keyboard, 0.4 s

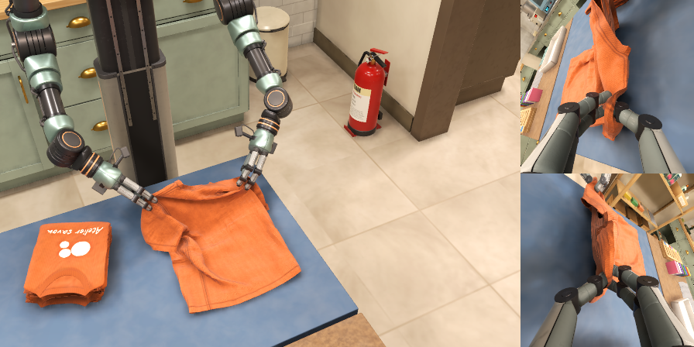R -270 1056 1021, 79 59 -18, 32 -64 -70, 0, tips 0 -3 145, 12 6 148, -12 3 147. L -35 1088 1126, -39 59 -71, -32 64 70, 0, tips 0 6 146, 12 -1 146, -12 -6 147. Base. Camera 1162, 0 68 73, 100 -1 0

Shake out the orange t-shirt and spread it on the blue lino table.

R> a14 f31 w32 k1 e1 L> a9 f19 w20 k1 l1
